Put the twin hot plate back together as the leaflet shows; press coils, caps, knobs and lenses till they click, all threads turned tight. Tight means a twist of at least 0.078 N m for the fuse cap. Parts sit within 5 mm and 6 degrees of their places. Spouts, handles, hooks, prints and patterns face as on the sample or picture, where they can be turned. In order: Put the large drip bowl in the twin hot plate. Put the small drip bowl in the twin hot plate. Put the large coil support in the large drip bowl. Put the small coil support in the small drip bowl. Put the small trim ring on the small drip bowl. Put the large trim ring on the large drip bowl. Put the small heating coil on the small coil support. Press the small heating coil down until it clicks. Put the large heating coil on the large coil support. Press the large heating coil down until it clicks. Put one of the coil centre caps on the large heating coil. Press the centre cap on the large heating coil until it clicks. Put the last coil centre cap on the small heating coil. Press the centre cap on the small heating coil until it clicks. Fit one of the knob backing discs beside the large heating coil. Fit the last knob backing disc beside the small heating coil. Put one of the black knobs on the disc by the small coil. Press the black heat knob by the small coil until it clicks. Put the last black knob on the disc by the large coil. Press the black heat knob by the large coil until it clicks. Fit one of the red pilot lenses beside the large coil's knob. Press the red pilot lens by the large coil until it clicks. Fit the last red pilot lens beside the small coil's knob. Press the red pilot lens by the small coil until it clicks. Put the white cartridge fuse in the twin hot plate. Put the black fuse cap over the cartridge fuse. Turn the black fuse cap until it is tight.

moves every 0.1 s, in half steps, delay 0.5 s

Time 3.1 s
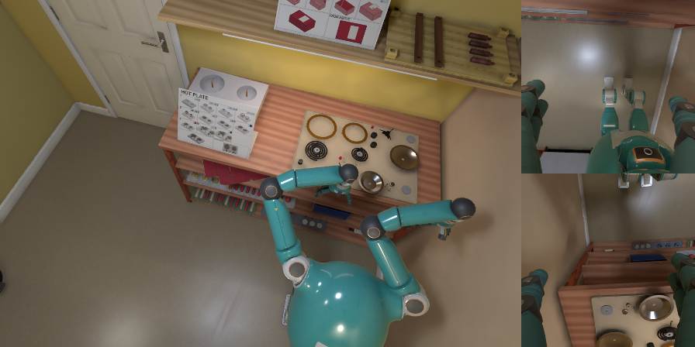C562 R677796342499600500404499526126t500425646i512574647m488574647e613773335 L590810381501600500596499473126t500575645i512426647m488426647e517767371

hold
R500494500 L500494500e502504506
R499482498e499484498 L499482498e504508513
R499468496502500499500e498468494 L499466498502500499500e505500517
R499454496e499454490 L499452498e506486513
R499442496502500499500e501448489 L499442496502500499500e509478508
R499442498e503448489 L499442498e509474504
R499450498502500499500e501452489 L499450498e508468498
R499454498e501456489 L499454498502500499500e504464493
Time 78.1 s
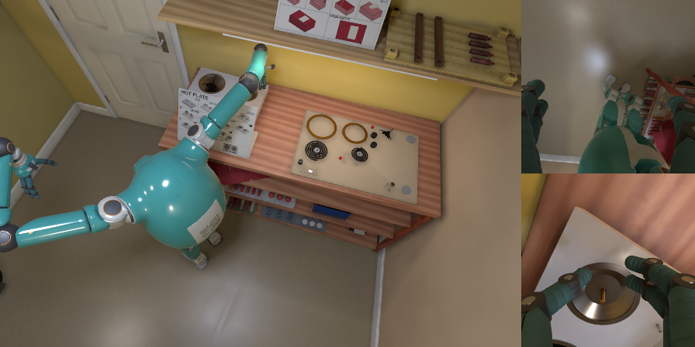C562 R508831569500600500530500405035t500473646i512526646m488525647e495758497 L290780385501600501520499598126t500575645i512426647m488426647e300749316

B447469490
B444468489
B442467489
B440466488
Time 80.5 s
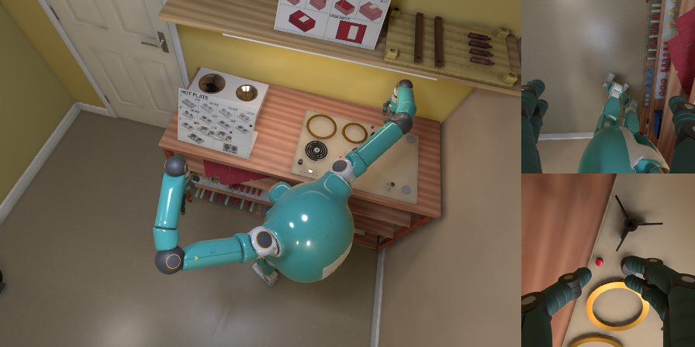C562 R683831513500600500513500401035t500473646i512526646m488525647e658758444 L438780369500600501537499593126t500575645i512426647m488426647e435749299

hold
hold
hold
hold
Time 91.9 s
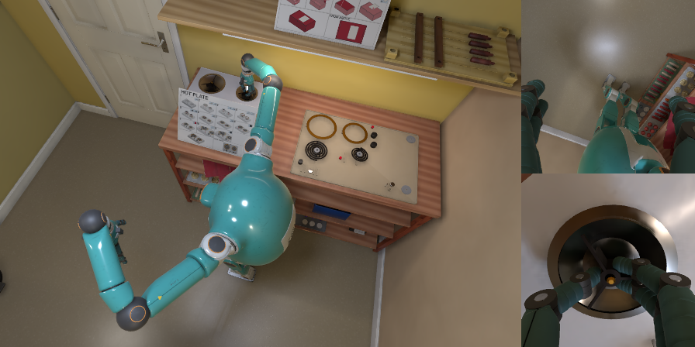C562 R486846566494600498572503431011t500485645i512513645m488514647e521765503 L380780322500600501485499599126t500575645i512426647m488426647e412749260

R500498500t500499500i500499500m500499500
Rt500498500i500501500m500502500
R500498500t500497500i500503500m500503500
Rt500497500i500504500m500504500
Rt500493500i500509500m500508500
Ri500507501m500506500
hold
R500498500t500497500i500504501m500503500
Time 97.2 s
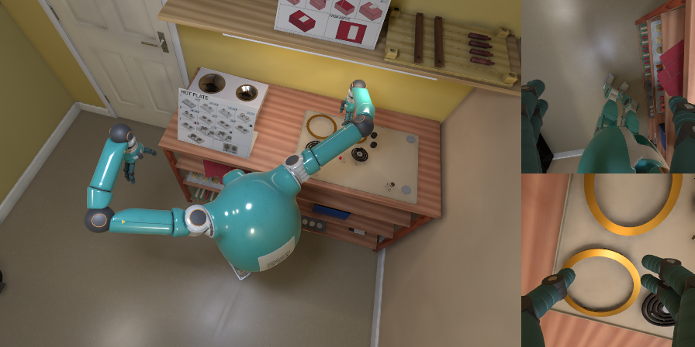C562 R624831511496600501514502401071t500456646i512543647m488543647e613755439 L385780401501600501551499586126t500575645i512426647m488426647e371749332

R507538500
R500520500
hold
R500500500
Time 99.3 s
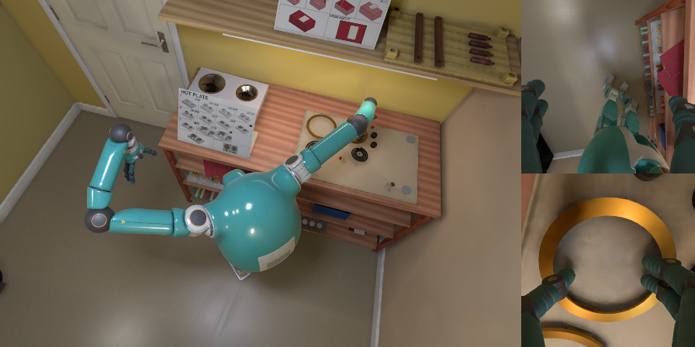C562 R645856506499600499527499404071t500456646i512543647m488543647e611765448 L385780401501600501551499586126t500575645i512426647m488426647e371749333

R500504500
Rm500505499
Rt500495499i500505499
Rt500494499i500506499m500505499
Rt500493499m500506499
Rt500492499i500507499m500507499
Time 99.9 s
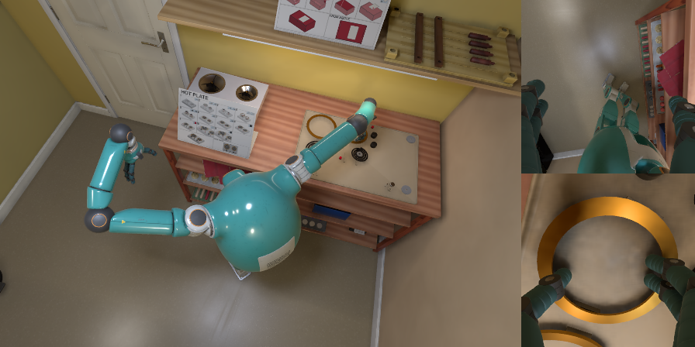C562 R645857505499600499527499404083t500449646i512549647m488549647e611765448 L385780401501600501551499586126t500575645i512426647m488426647e371749333

Rt500491499i500508499
Ri500509499m500508499
Rt500490499m500509499
R500500500t500489499i500510499
R500496500t500488499i500511499m500510499
R500492500t500487498m500510499
R500488500t500486498i500512498m500511499
R500484500t500485498
R498478499t500484497i500513498m500512498
R498482499t500483497
Rt500482497i500514498m500513498
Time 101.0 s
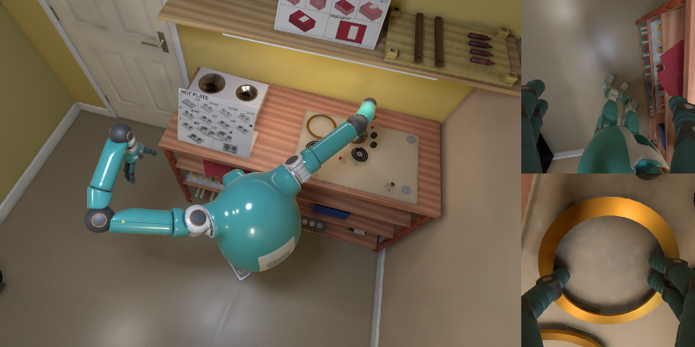C562 R645857505499600499527499404084t500450646i512551647m488551647e611765448 L385780401501600501551499586126t500575645i512426647m488426647e371749333

Rt500481497
Rt500480497i500515498m500514498
Rt500479496i500516497
Rt500478496m500515498
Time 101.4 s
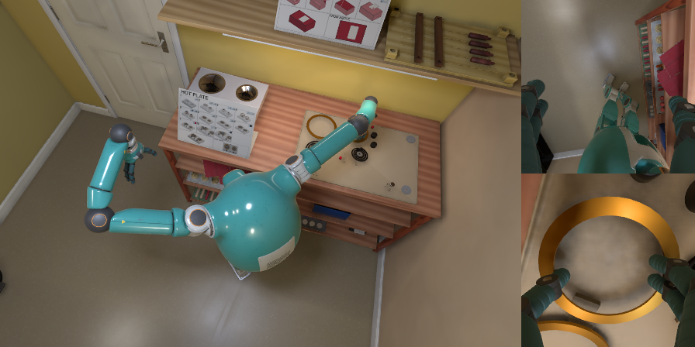C562 R645853505499600499527499404084t500450646i512551647m488551647e612763447 L385780401500600501551499586126t500575645i512426647m488426647e371749333

R500494500t500477495i500517497m500516497
R500478500i500518497
R497458501t500476495m500517497
R487438506497502501500i500519496m500518497
R470426515i500520496
R445432530500506500500t500475494i500521496m500519496
R422446542500510500500m500520496
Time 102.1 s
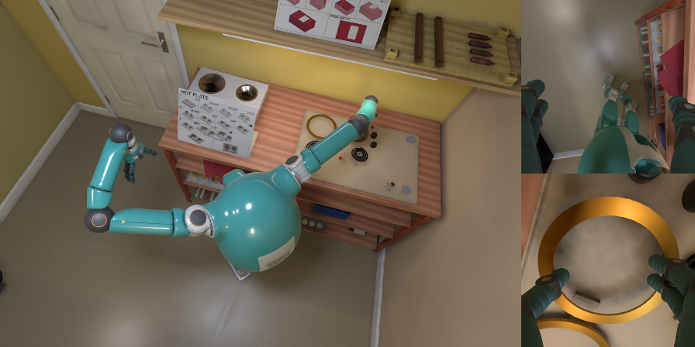C562 R645852505499600499527499404084t500449646i512550647m488551647e612763446 L385780401501600501551499586126t500575645i512426647m488426647e371749333

R406468549500512500500t500474494i500522496
R401488553500514500500i500523495m500521495
R398498554499516502500t500473493
R398502554499518502500i500524494m500522495
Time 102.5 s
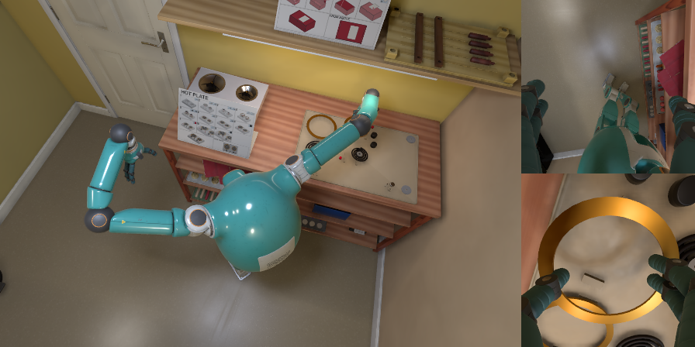C562 R642839507499600498526498404084t500449646i512550647m488551647e612759443 L385780401500600501551499586126t500575645i512426647m488426647e371749333

R397502553500518500500t500472493
R397502553500516500500i500525494m500523495e466520550
R402502551500516500500t500471493
R409500548500514500500i500526494
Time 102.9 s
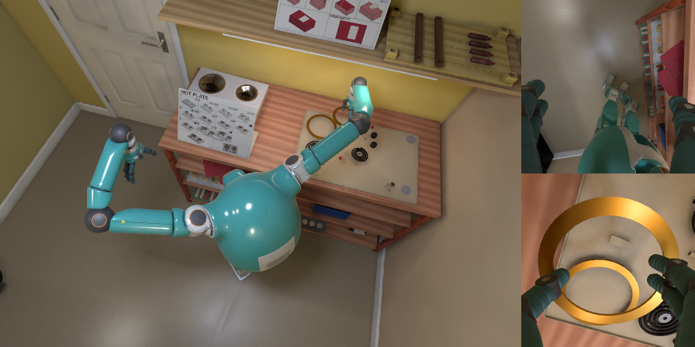C562 R623831517500600498518499402084t500450646i512550647m488551647e611758445 L385780401500600501551499586126t500575645i512426647m488426647e371749333

R424500538500510500500m500524495
R437500532502506501500t500470493i500527494
R453500524500504500500m500525495
R468500518500504500500t500469492m500525494
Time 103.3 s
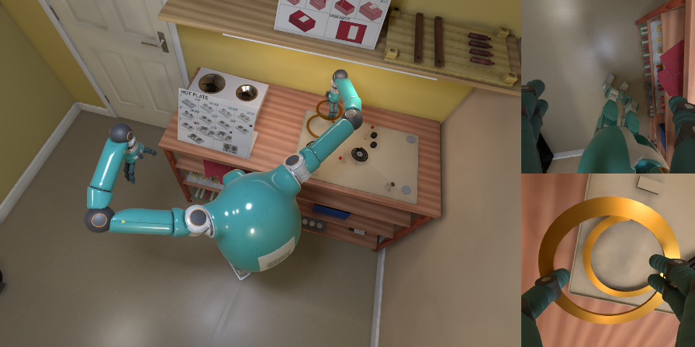C562 R601831528499600497505498400084t500450645i512551647m488551647e605763455 L385780401500600501551499586126t500575645i512426647m488426647e370749333

R483500509i500528493
Rm500525494
Rt500468492i500528493m500525494
Rm500526494
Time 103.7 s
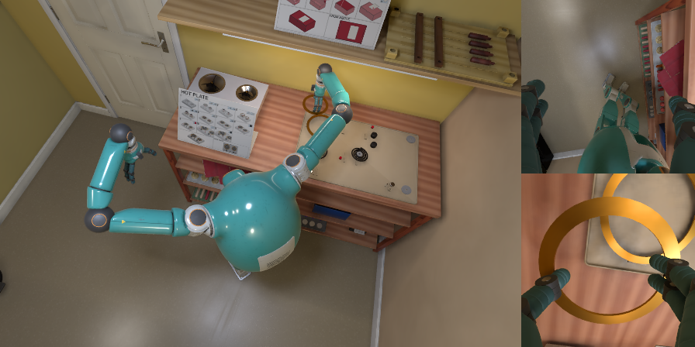C562 R583831536499600498497498400084t500450645i512551647m488552647e597767464 L385780401500600501551499586126t500575645i512426647m488426647e370749333

Ri500529493
Rt500467491m500526493
Ri500529492m500526493 B501501501
Rt500466491 B502501501
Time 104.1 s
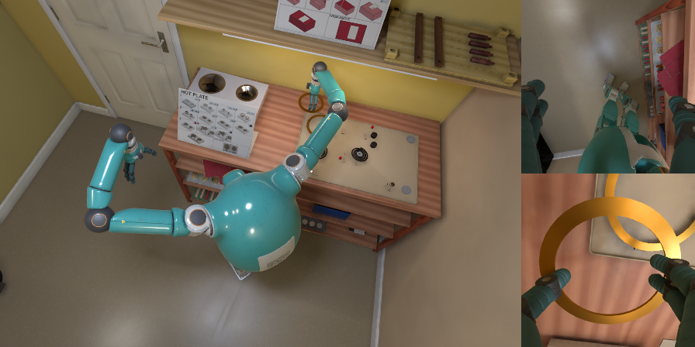C562 R579831539499600497495497400084t500451645i512552647m488552647e594768467 L385780401500600501551499586126t500575645i512426647m488426647e370749333

Rm500526493 B503502501
Ri500529492 B503503501
B504504502
B505504502
B506505503
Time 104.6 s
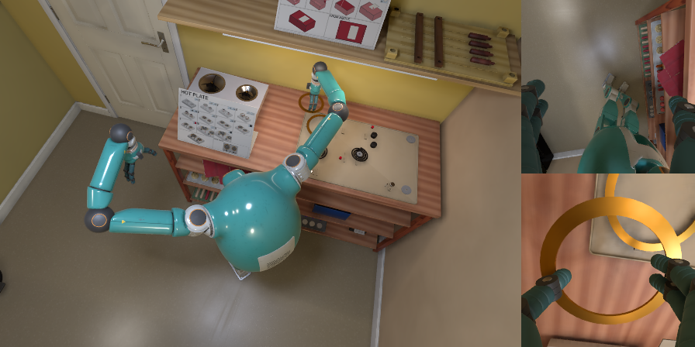C562 R579831539499600498496498400084t500452645i512553647m488553647e594768467 L384780401500600501551499586126t500575645i512426647m488426647e370749333

Ri500530492 B507505503
Ri500530491 B507506503
Rm500527492 B507506503
R500500500 B508507503
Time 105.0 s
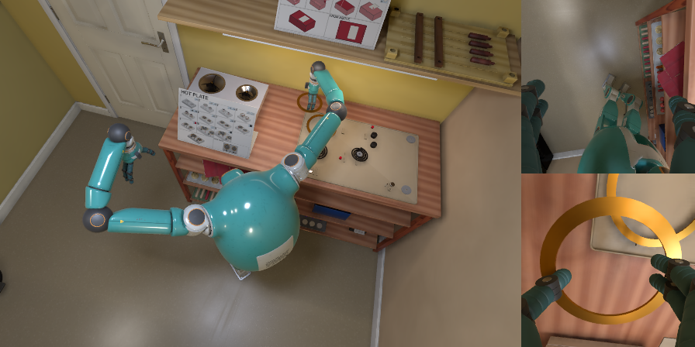C562 R576831540499600498496497400084t500452644i512553647m488553647e592768468 L383780401500600501551499586126t500575645i512426647m488426647e369749333

Rt500465492i500530491 B508507503
Ri500530491 B508507503
B508506504
B508506504
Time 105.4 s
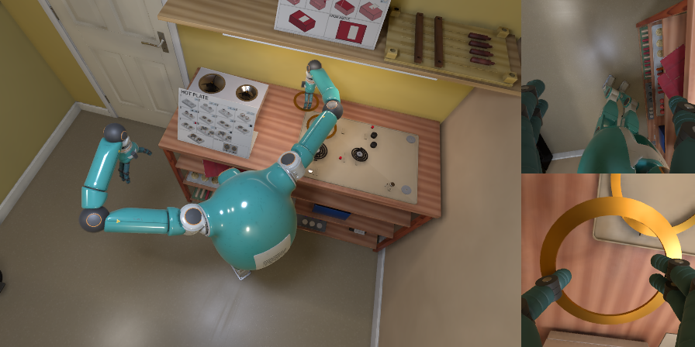C562 R571831542499600498497497400084t500452644i512553647m488553647e588768470 L379780402500600501550499586126t500575645i512426647m488426647e366749333

Ri500531491 B508506503
B508506503
B507506503
B506505503
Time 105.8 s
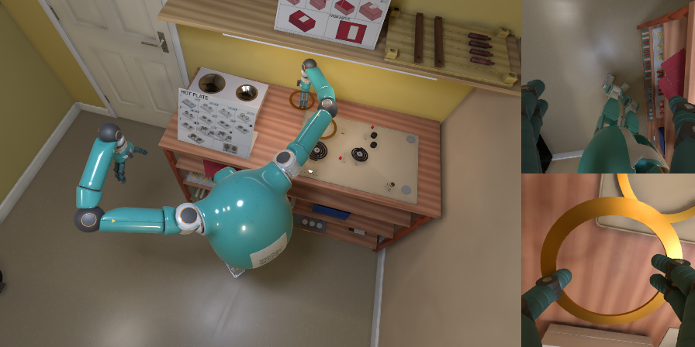C562 R565831544499600498498497400084t500452645i512553647m488553647e582768472 L374780402501600501549499587126t500575645i512426647m488426647e362749333

B505505502
B505504502
B504503502
B503502502
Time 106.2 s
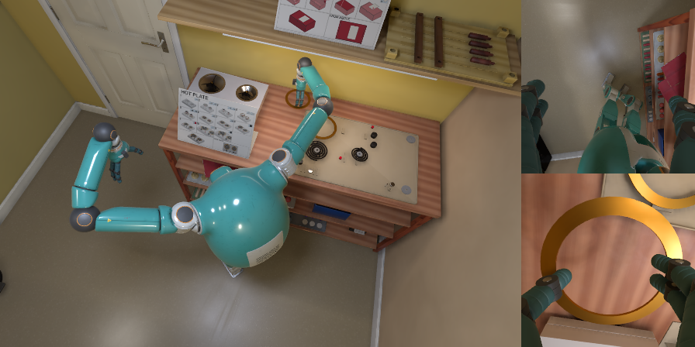C562 R560831546499600498499497400084t500452645i512553647m488553647e577768474 L370780402500600501549499587126t500575645i512426647m488426647e358749333

B502502501
Ri500532490
B502502500
Rt500464491 B507506503
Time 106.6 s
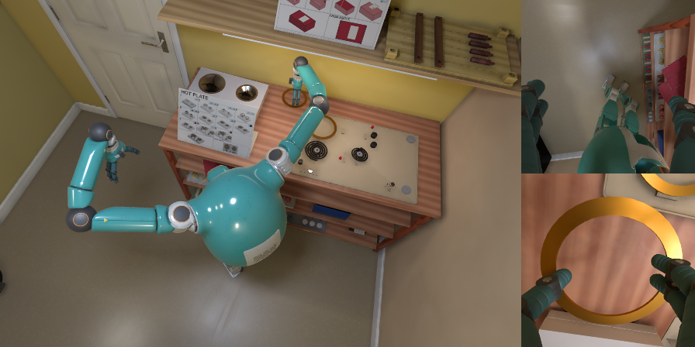C562 R555831547499600498500498400084t500452645i512553647m488553647e573768476 L366780402500600501548499588126t500575645i512426647m488426647e355749333

B515512507
B524519510
B531526513
Rm500527493 B536531515
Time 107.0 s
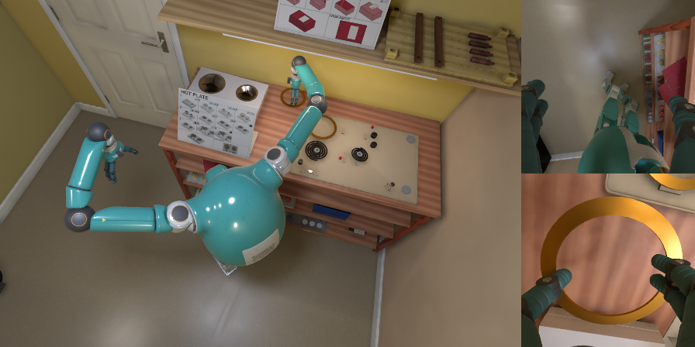C562 R553831548499600497500497400084t500452645i512553647m488553647e572768477 L365780402501600501548499588126t500575645i512426647m488426647e354749333

B539533517
B541534517
Ri500532490 B539532517
B535530515
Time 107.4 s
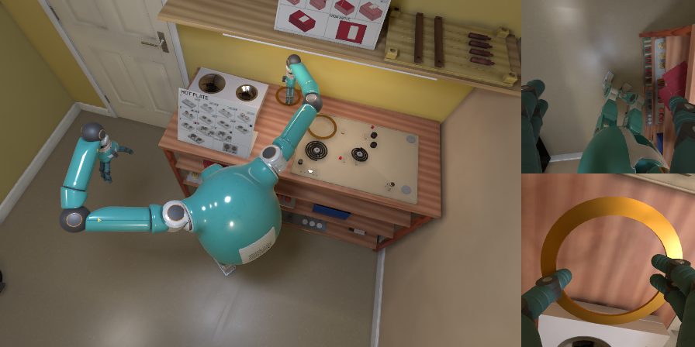C562 R544831551498600498502498400084t500452644i512553647m488554647e563768480 L358779402500600501546499589126t500575645i512426647m488426647e348749333

B530525513
Ri500533490 B524520510
B515513507
Rt500463492 B506505503
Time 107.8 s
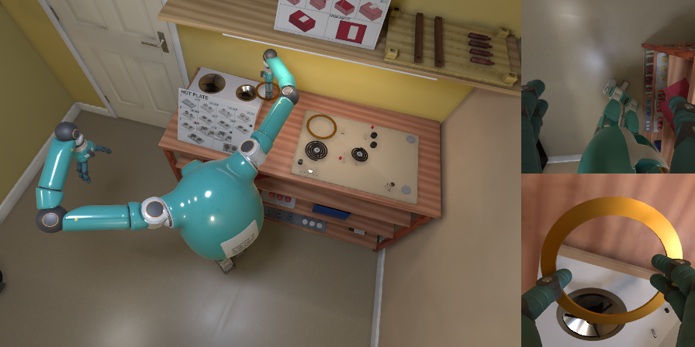C562 R513831560499600497507498400084t500452644i512553647m488554647e536768490 L335780402500600501542499591126t500575645i512426647m488426647e329749332

hold
hold
Rt500463491
hold
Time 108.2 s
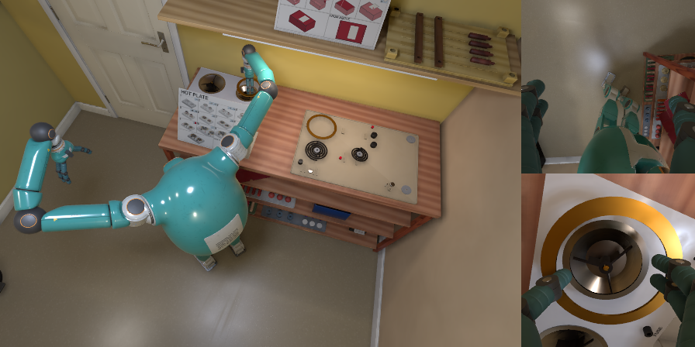C562 R488831566499600497511497401084t500452644i512553647m488554647e514768497 L316780401501600501538499593126t500575645i512426647m488426647e313749331

hold
hold
hold
Rt500462491
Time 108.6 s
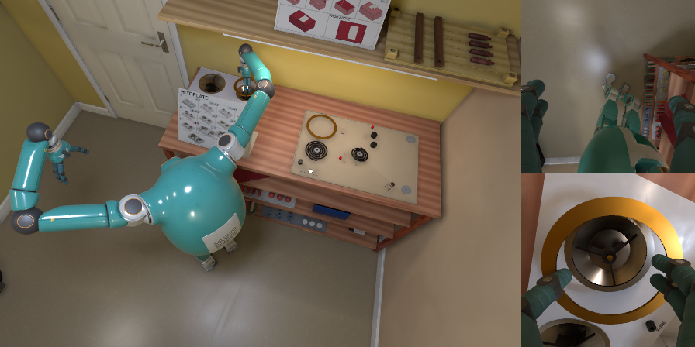C562 R486831567499600497511498401084t500452645i512553647m488554647e512768498 L316780401500600501538499593126t500575645i512426647m488426647e312749331

hold
R500502500
R501512498t500462490
R501524498503500500500
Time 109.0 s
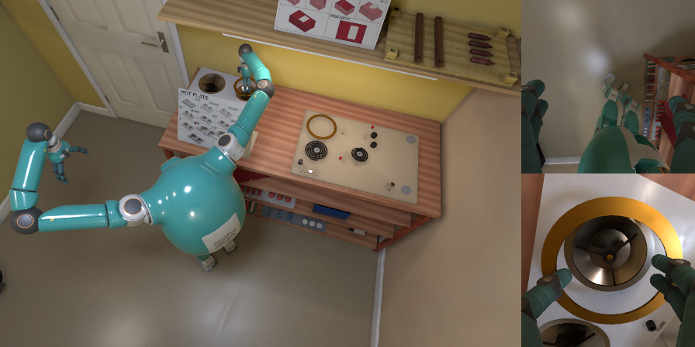C562 R486831567499600497511497401084t500452645i512553647m488554647e512768498 L315780401500600501538499593126t500575645i512426647m488426647e312749331

R501532498
R501532498
R501528498t500461490i500534490
R500518500i500534489
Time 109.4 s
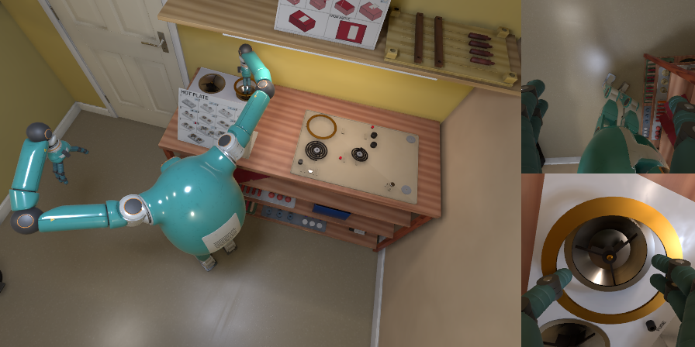C562 R486831567499600497511498401084t500452646i512553647m488554647e512768498 L315780401500600501538499593126t500575645i512426647m488426647e312749331

R500510500
hold
hold
Rt500460489
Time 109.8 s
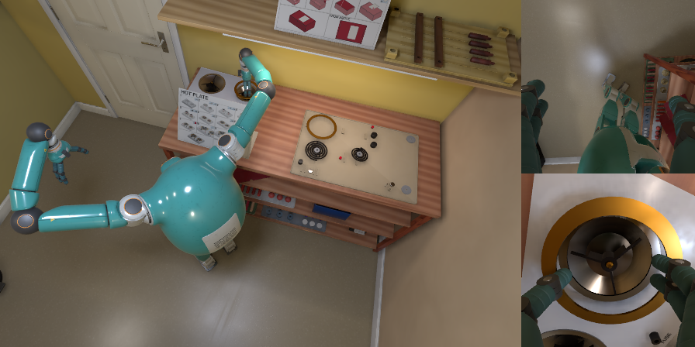C562 R486838566499600499511499401084t500452645i512553647m488554647e513769498 L315780401500600501538499593126t500575645i512426647m488426647e312749331

hold
R500502500
R501504498502500501500
R501508498
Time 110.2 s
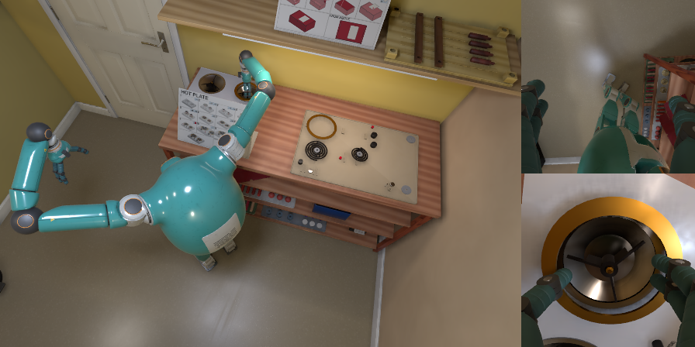C562 R486840566499600499511499401084t500452646i512553647m488554647e513770498 L315780401500600501537499593126t500575645i512426647m488426647e312749331

R500510500t500459489
R500512500i500535489
R500512500
R500512500
R500500500
hold
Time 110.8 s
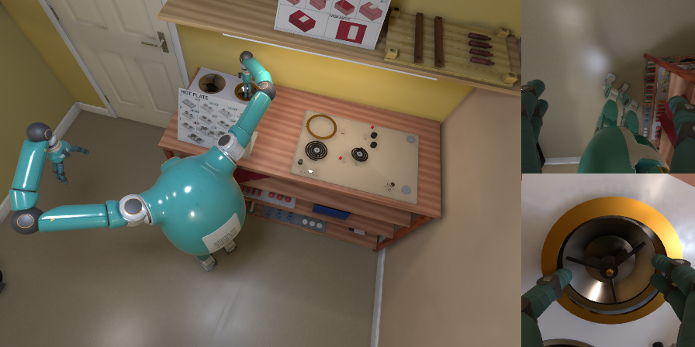C562 R486841566498600499511499401084t500452646i512553647m488554647e513770497 L315780401500600501537499593126t500575645i512426647m488426647e312749331

Rt500458489
hold
Rt500458488
Rm500528493
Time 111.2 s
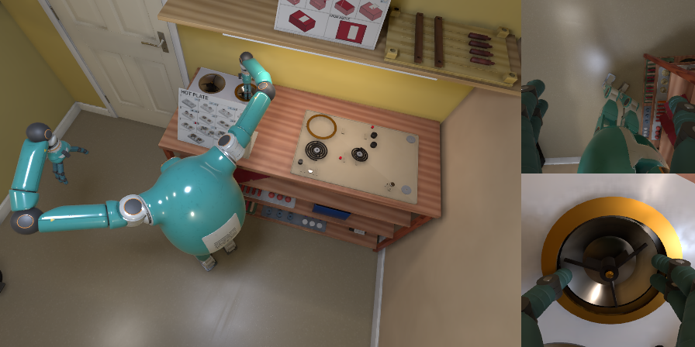C562 R486843566499600499511499401084t500452646i512553647m488554647e513771498 L315780401500600501538499593126t500575645i512426647m488426647e312749331

Rt500484497i500508498m500505499
R500498500t500493499i500499500m500498500
Rt500496499i500496500m500496500
Rt500499500i500495500m500496500
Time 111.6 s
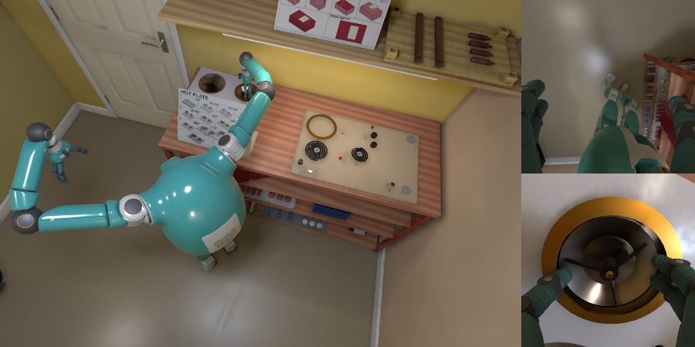C562 R486843566499600499511499401084t500452646i512553647m488553647e513771498 L315780401500600501538499593126t500575645i512426647m488426647e312749331

Rt500502500m500496500
Rt500501500i500499500m500499500
Rt500507500i500495500m500495500
Rt500500499i500499500m500500499
Rt500504500i500495500m500496500
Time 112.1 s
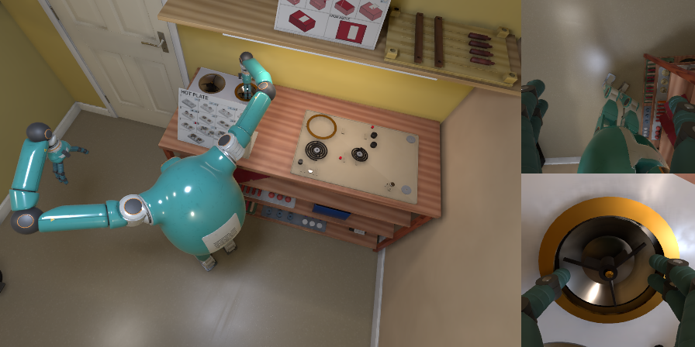C562 R486842566499600499511499401084t500450646i512550647m488550647e513771498 L315780401500600501538499593126t500575645i512426647m488426647e312749331

R500494500t500503500i500496500m500496500
R500482500t500502500i500498500m500498500
R500470500t500498500i500503500m500502500
R500462500t500496500i500505500m500504500
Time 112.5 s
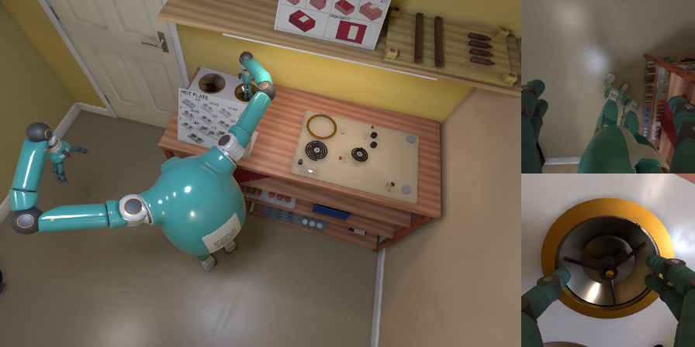C562 R486842566499600499511499401079t500451646i512547647m488547647e513771498 L315780401500600501537499593126t500575645i512426647m488426647e312749331

R500460500m500504500
R500468500i500503500
R500478500
R500486500
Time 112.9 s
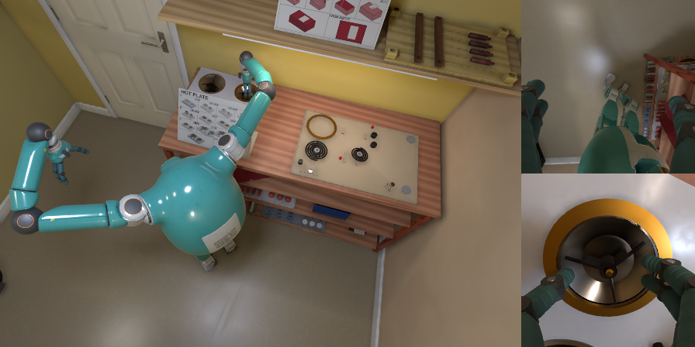C562 R486841566499600499511499401071t500455646i512543647m488543647e513770497 L315780401500600501537499593126t500575645i512426647m488426647e312749331

R500490500
hold
hold
hold
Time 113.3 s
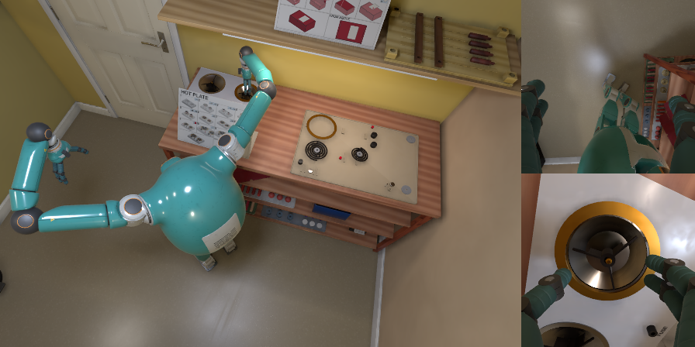C562 R486833566499600499511499401079t500452646i512547647m488547647e514768497 L315780401500600501537499593126t500575645i512426647m488426647e312749331

hold
Re496492502
Re494480498
hold
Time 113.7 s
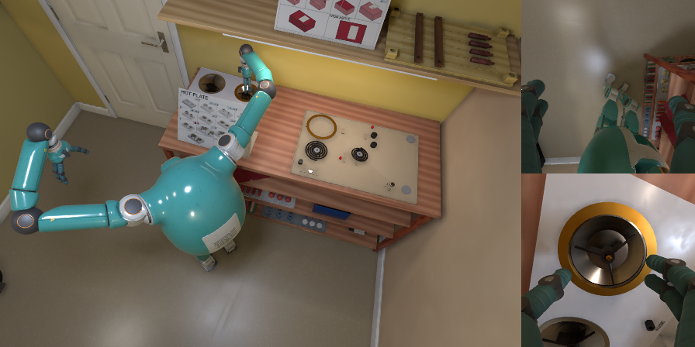C562 R486830566499600499511499401079t500451646i512548647m488548647e514767497 L315780401500600501538499593126t500575645i512426647m488426647e312749331

Re494482498
hold
R500500500e493484499
Re492484501
Re490480500
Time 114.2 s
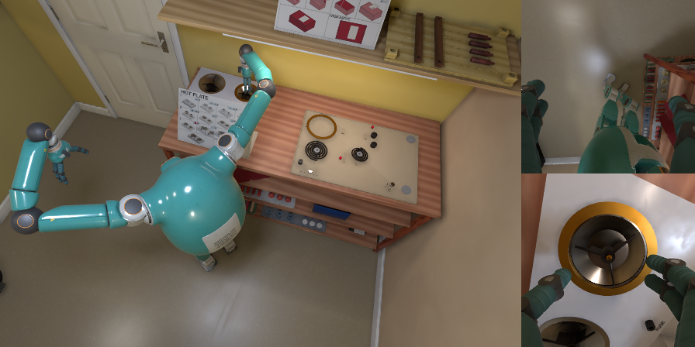C562 R486830566499600499511499401079t500451646i512548647m488548647e513765497 L315780401500600501538499593126t500575645i512426647m488426647e312749331

hold
Re493484499
Re487480500
hold
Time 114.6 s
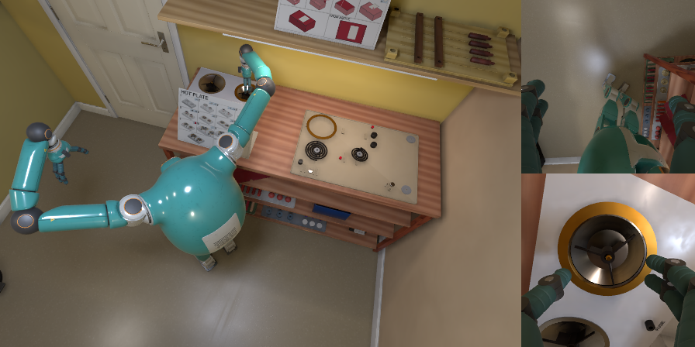C562 R486831566499600499511499401079t500451646i512548647m488548647e512762496 L315780401500600501537499593126t500575645i512426647m488426647e312749331

hold
hold
hold
R509490495t500499500i500501500m500501500
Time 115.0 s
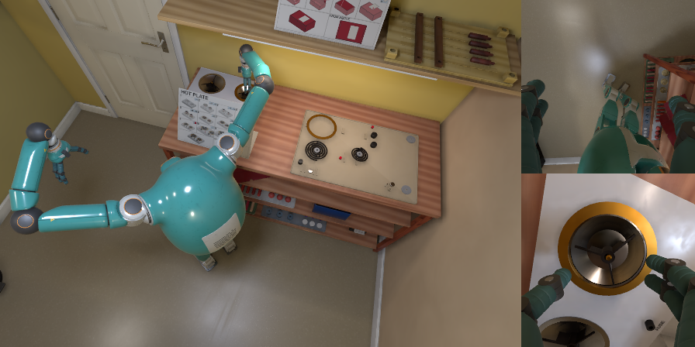C562 R486831566499600499511499401079t500451646i512548647m488548647e510759496 L315780401500600501538499593126t500575645i512426647m488426647e312749331

R526482488500504500500t500490500i500509500m500510500
R552486475500508500500t500488500i500511500m500512500
R579498461500512500500m500510500
R599502452500518500500
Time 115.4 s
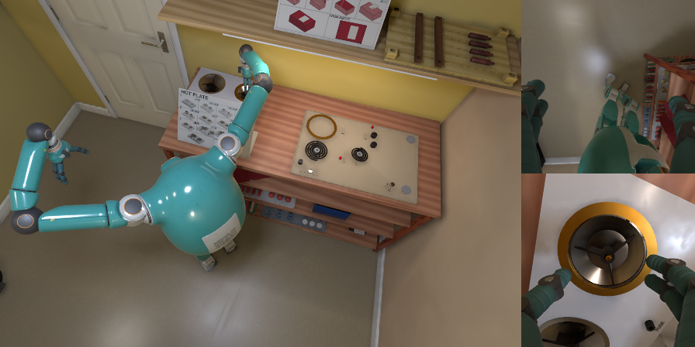C562 R486831566499600499511499401079t500451646i512548647m488548647e509757496 L315780401500600501537499593126t500575645i512426647m488426647e312749331

R609502450500522500500i500502500
R613500448500526500500
R612500447500528500500
R613502445498530499500
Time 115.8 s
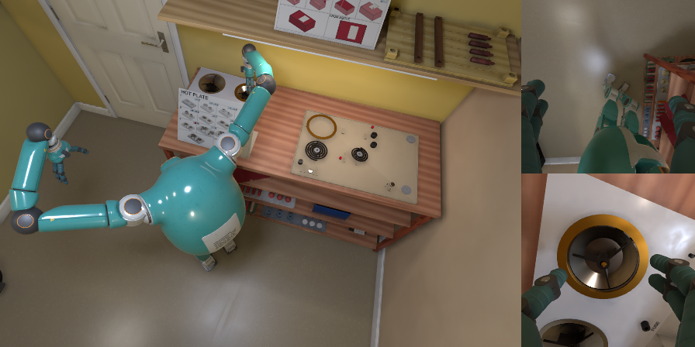C562 R492828564499600500508500400093t500444646i512554647m488555647e514757493 L315780401500600501538499593126t500575645i512426647m488426647e312749331

R612502447498532499500e547524443
R612500447498532499500e542524444
R612500447500532500500e535518446
R613500448500532500500e527512452
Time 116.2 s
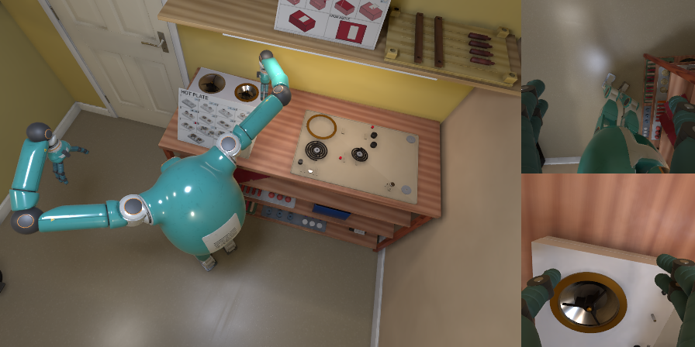C562 R515828554499600500492500400102t500440646i512559647m488559647e531760480 L315780401500600501538499593126t500575645i512426647m488426647e312749331

R612502447498530499500e519510461
R612500447500530497500e517508467
R613500448500528497500e512508476
R613500448500526500500e507506485
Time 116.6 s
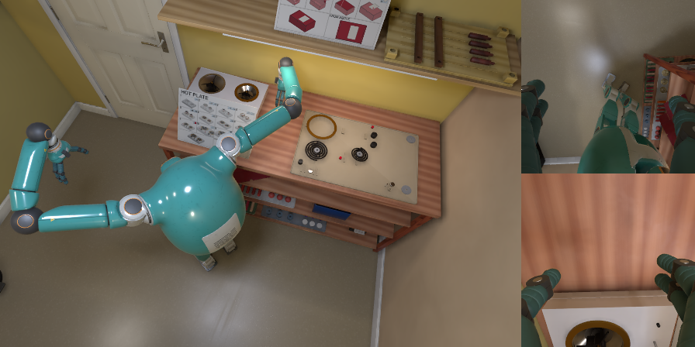C562 R540828542499600500470500405103t500439646i512559647m488559647e542766467 L315780401500600501537499593126t500575645i512426647m488426647e312749331

R609506447498524499500e501508498
R599524452500520497500e501518508
R586544462500516497500e494532523
R561556473e494538526
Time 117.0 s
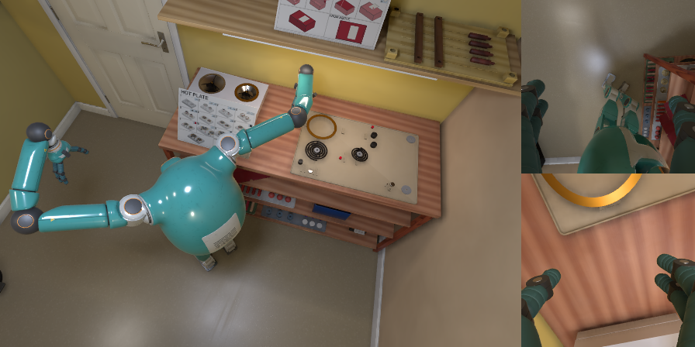C562 R564828531499600500448500415103t500439646i512559647m488559647e547768458 L315780401501600501537499593126t500575645i512426647m488426647e312749331

R537560484498504499500e490542525
R516554493e491540514
R504542498e496532507
R500524500
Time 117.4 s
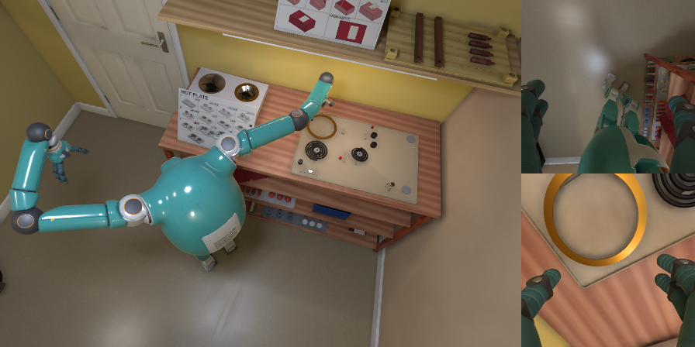C562 R588830520500600500434500425103t500439646i512559647m488559647e548771457 L315780401501600501537499593126t500575645i512426647m488426647e312749331

hold
hold
hold
R503510503502500501500
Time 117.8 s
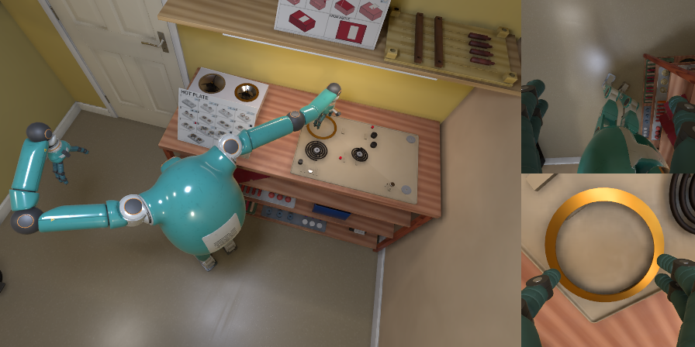C562 R597842516500600500430500429103t500439646i512559647m488559647e546779462 L315780401500600501538499593126t500575645i512426647m488426647e312749331

R503524503
R503534503
R502536501
R499530502502500501500e478520533
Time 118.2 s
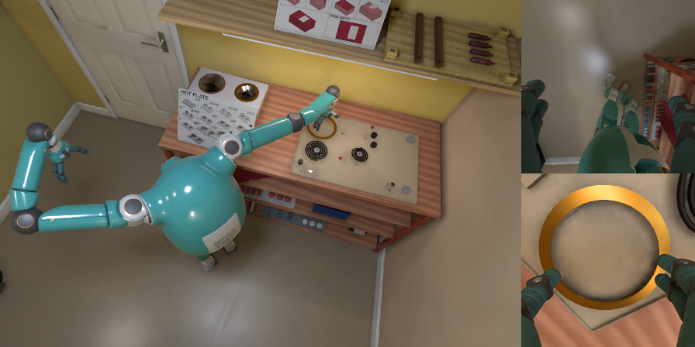C562 R598845516500600500430500429103t500439646i512559647m488559647e546782462 L315780401500600501537499593126t500575645i512426647m488426647e312749331

R498520499e482514524
R498510499e492506509
R501502498500500500500
hold
